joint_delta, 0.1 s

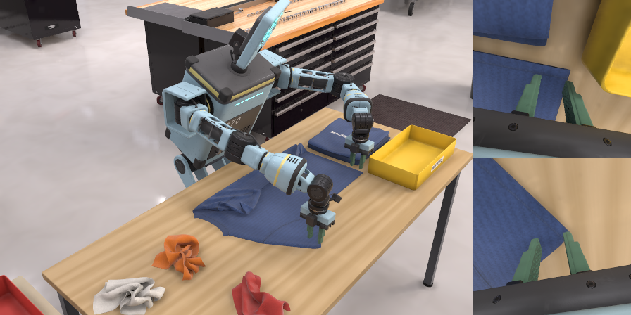R joints 114 14 -114 32 -70 77 -74, 683 -248 35, -2 0 -100, 100 0 -2, 32. L joints 105 44 -88 91 82 -85 -42, 545 256 43, 0 1 -100, 100 0 0, 32. Torso joints 417. Base. Camera 1392 -1380 1138, -59 62 -51, 73 68 -2

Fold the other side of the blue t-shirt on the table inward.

R479486502465499493483500 L481497496490485519495500 B500500500
